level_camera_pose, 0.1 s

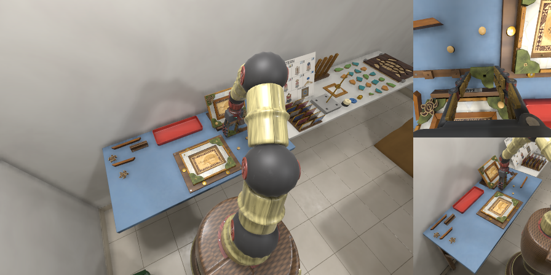R 148 853 656, 0 100 0, -90 0 -44, 60. Base. Camera 899, 0 81 58, 100 0 0
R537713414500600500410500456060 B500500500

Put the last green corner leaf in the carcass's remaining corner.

R534708412500600499407499463051
